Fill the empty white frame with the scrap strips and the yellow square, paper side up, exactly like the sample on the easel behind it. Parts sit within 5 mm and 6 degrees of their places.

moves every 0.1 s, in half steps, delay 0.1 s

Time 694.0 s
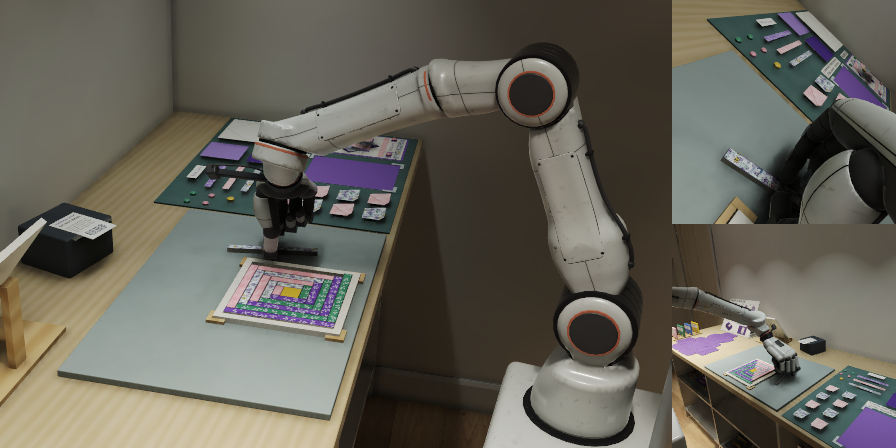C526 R478690616500600500498500600001t525548655i526581657m509562605r486557594l469555584e572585548

Rt500500499i500498499
R503500500t500502498i501496498m500500499r500500498l501500499
Rt500504497i501493497m500499495r500500496l501501496
Rt500506497r500500496
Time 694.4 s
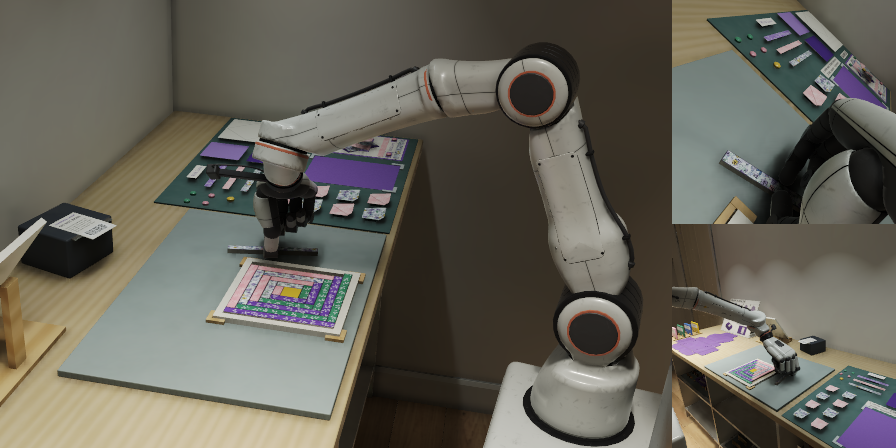C526 R478690616500600500498500600000t524549655i526579657m509562605r486557594l469555584e572585548

R501496499t501507497i501493497m500500495r500500496l501501496
R501492499m500500495r500500496l501501497
R503484500r500500496l501501497
R504476499500502500500m500500496r500501496l500501497
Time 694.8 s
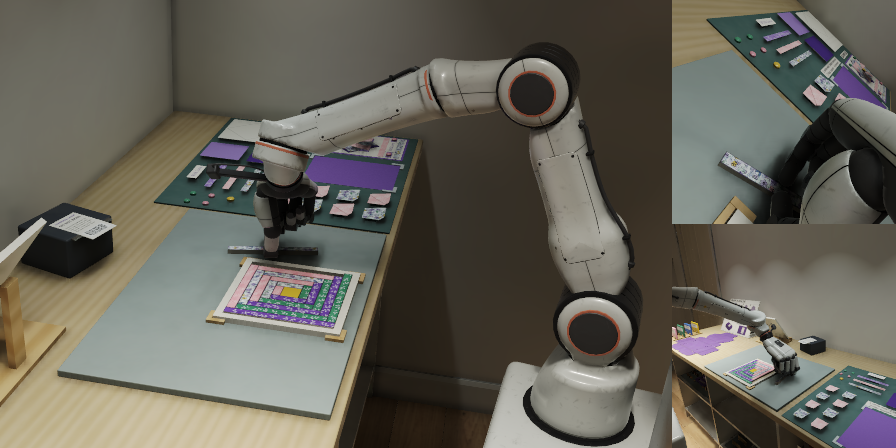C526 R478690616500600500498500600000t524549655i526579657m509561599r486557588l470557579e573585548

R515472481500508500500i501494497m500500496r500501496l500501497
R528474460500514500500
R543484436500522500500m500500496r499501496l500501497
R549492423500528500500
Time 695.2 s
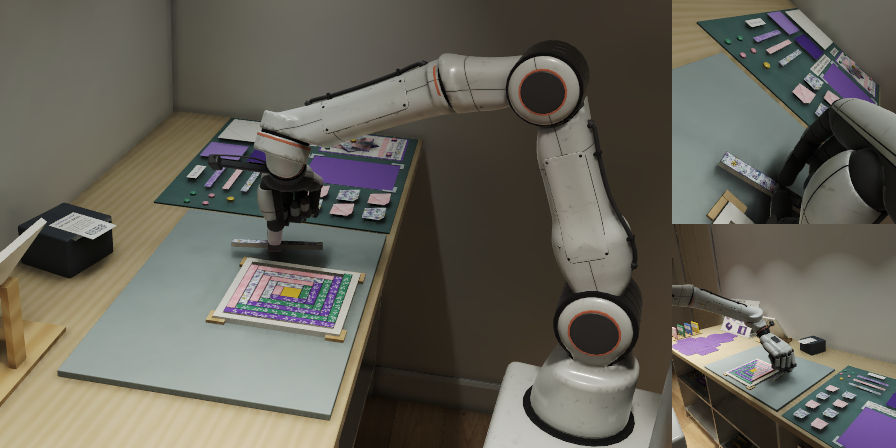C526 R481685612500600500503500600000t524549655i526579657m510561593r486558584l470558575e576583546

R544504434500524500500m500501497r499501497l500501498
R530510457499516499500
R515510479m500502499r500502499
hold
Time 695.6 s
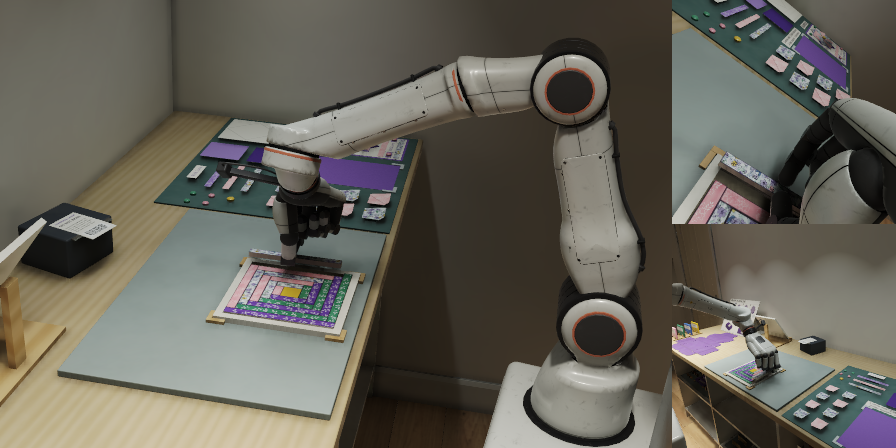C526 R489685599499600501520499598000t524549655i526579657m510562590r486558580l469559573e582581541

hold
Rm500501499r499502499
R503500500
R501504501
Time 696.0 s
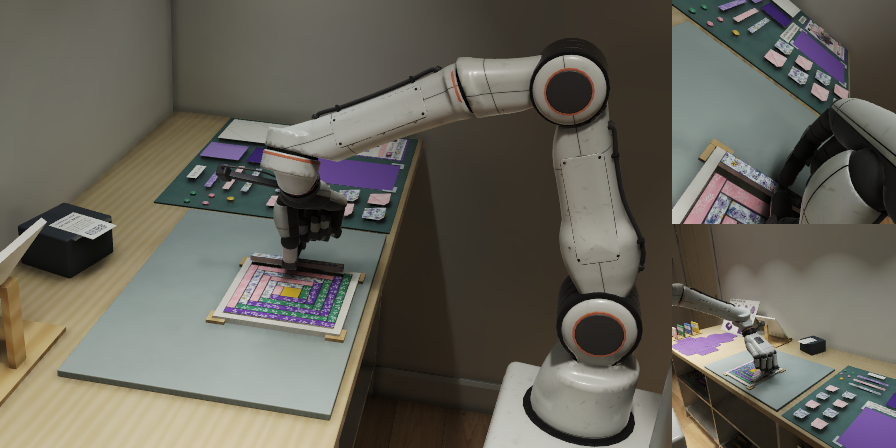C526 R490685598500600500520500598001t524549655i526579657m510564589r486561580l469559573e581581541

R501508501
R501510501
R501508499
R501502496
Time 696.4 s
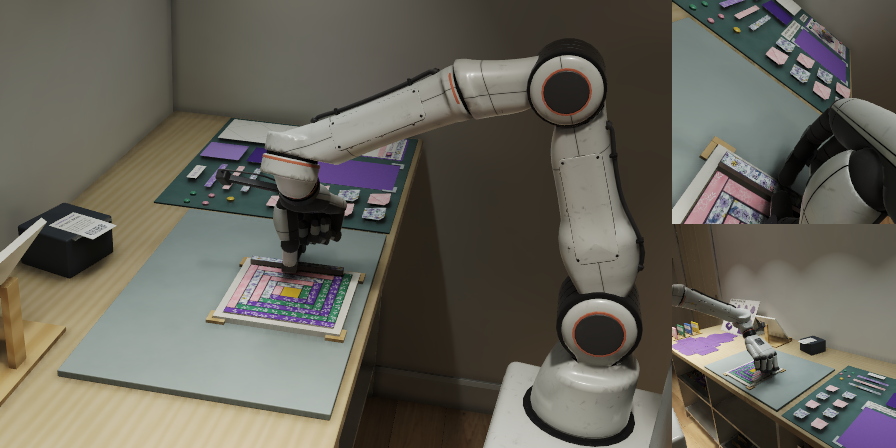C526 R490687598500600500521500598001t524549655i526579657m510564589r485561580l469559573e580582542

R504498493
R504498493
R503498494
R503500497
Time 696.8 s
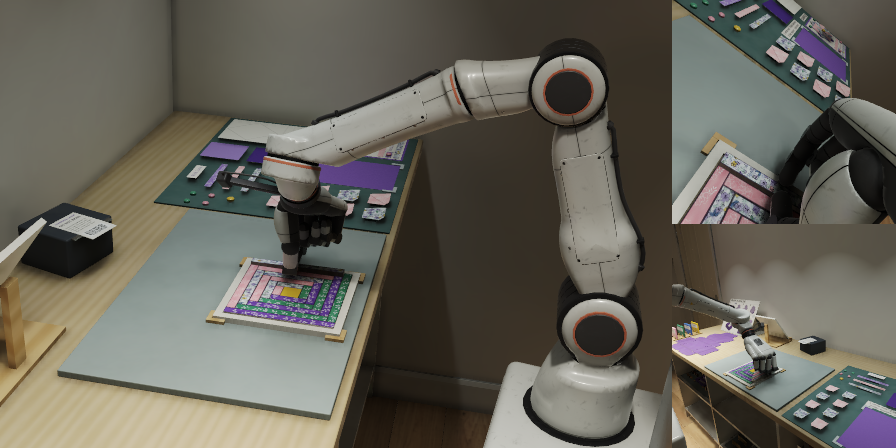C526 R490687597500600500520500598001t524549655i526579657m510564589r485561580l469559573e581582541

R501502499
hold
hold
R503500500
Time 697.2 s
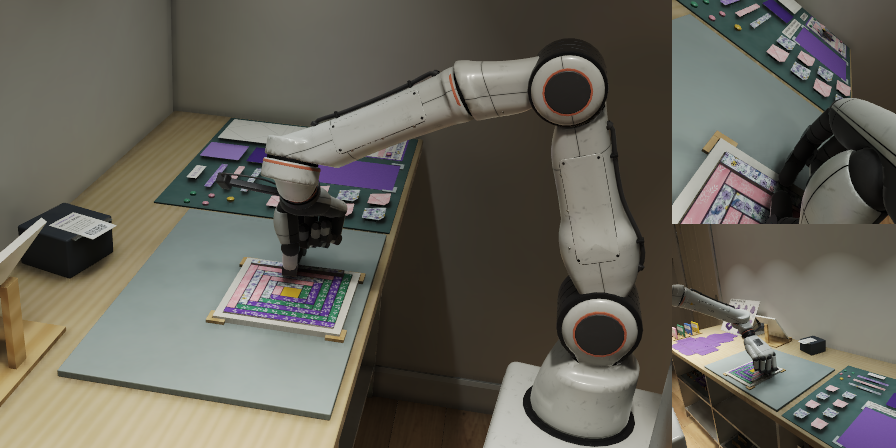C526 R490688596500600500520500598001t524549655i526579657m510564589r485561580l469559573e581582541

hold
hold
hold
Rt501504499i501497499
R503500500t499500500i500499500l500500501
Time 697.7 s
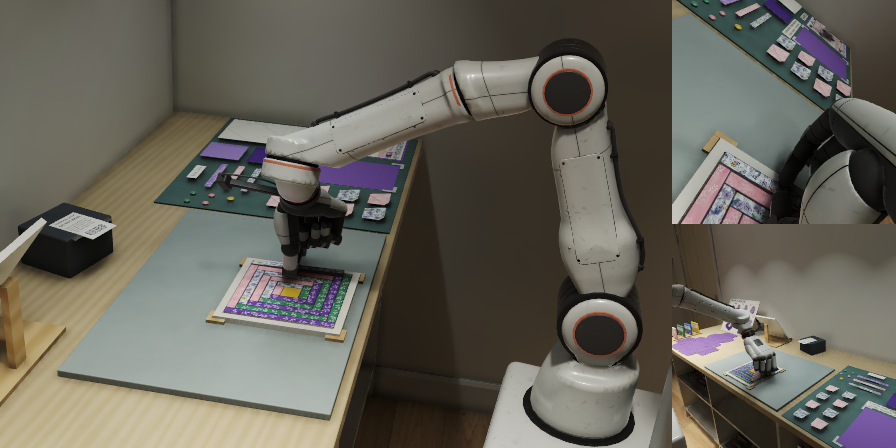C526 R490688596500600500520500598001t525549655i526579657m510564589r485561580l469559573e581582541

Rt500499500i500501500l500500501
R501496499t500498500i500502500l501500500
R500492500t500497500i499503500l501500500
R501486501t500494500i499509500m500498506r501497504l501498503
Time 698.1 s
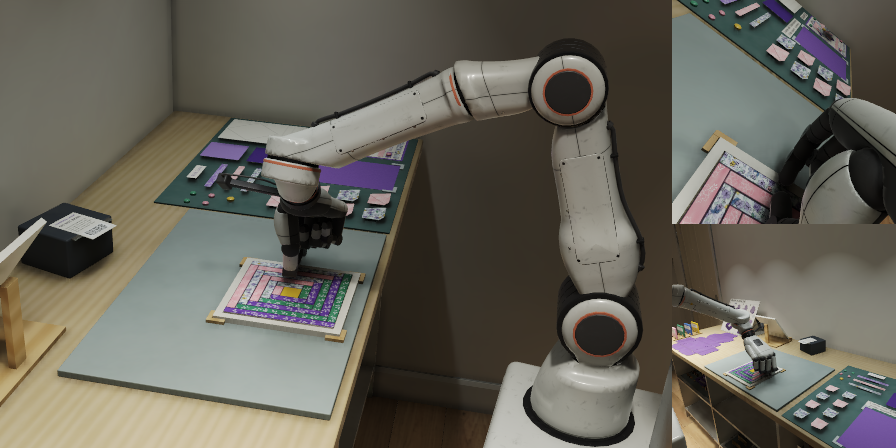C526 R490688596500600500520500598003t525547655i526580657m510564589r485561580l469559573e581582541

R501482501t499489500i498513499m500497510r500498504l500498504
R504474499t499486500i498516499m499498512r500497509l501497508
R511456494t499491500m499500509r500500506
R522434488t500497500m499501506r500499504l501500504
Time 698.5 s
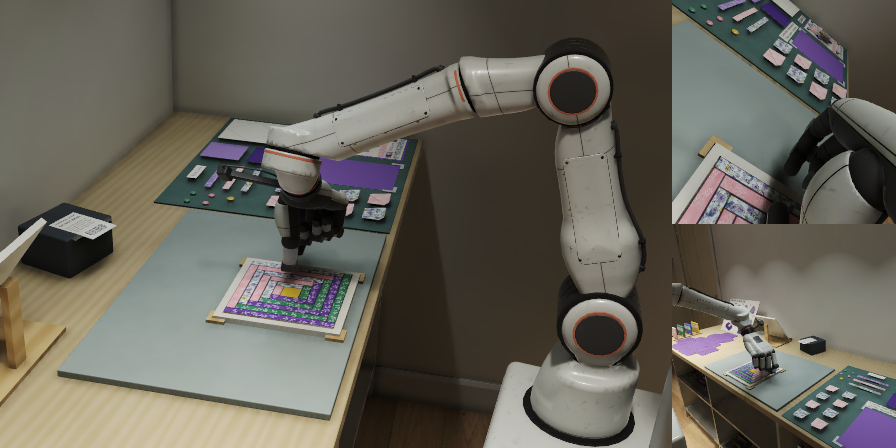C526 R491683596500600500520500598022t524535655i524596656m509561600r486558587l469556579e582581541

R538410481m500500504r500500503l501500502
R550398474m500500502r500500503l501500503
R553406474m500500501r500500503
R548426476r500500503
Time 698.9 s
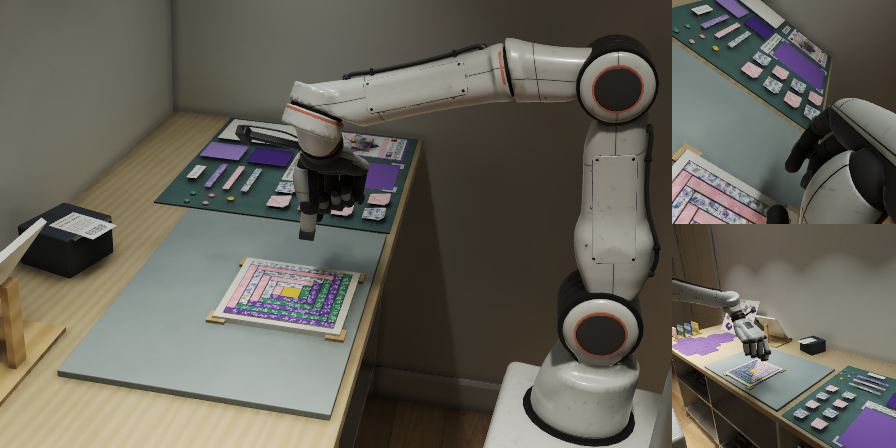C526 R499664592499600500520500598025t524534655i524599656m509562605r486558591l470556583e595579538

R536454482r500499502
R522480488
R510494496
hold
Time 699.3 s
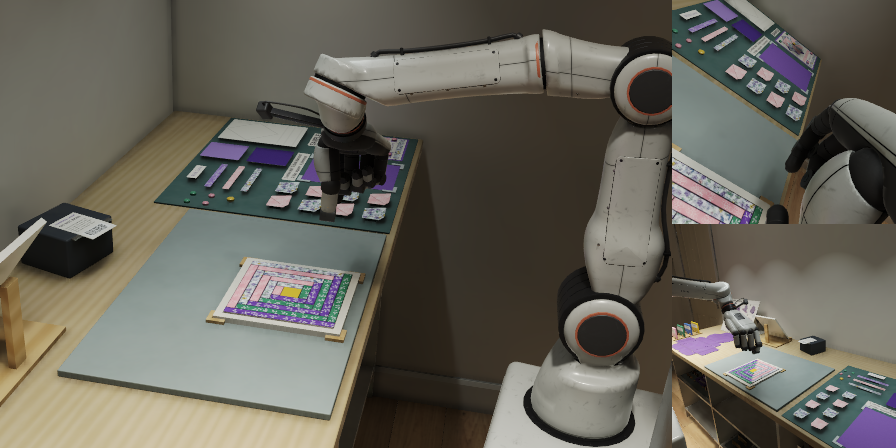C526 R506655588499600500520500598025t524534655i524599656m509562605r486557594l470556584e605578536

hold
hold
R503500500
hold
hold
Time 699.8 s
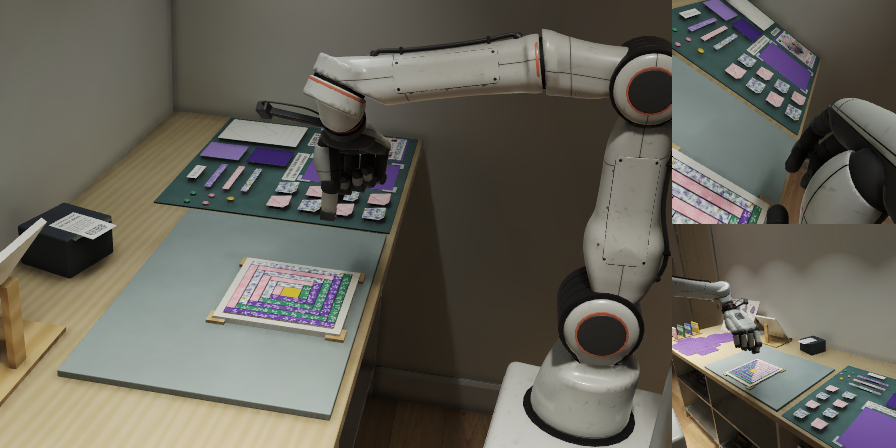C526 R506655588500600500520500598025t524534655i524599656m509562605r486557594l470556584e605578536

hold
hold
hold
hold
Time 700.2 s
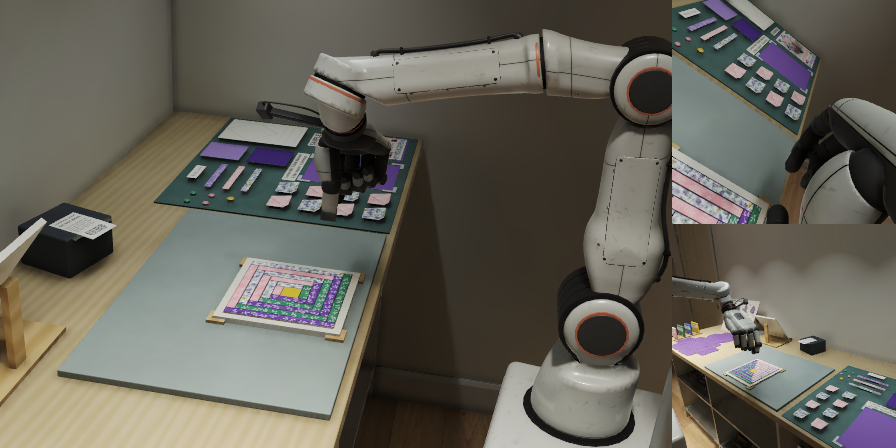C526 R506655588500600500520500598025t524534655i524599656m509562605r486557594l470556584e605578536

hold
hold
hold
hold
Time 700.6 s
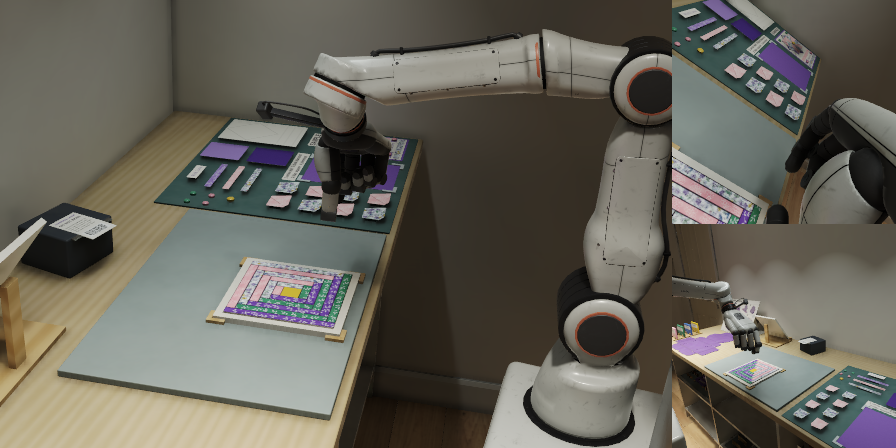C526 R506655588500600500520500598025t524534655i524599656m509562605r486557594l470556584e605578536

done
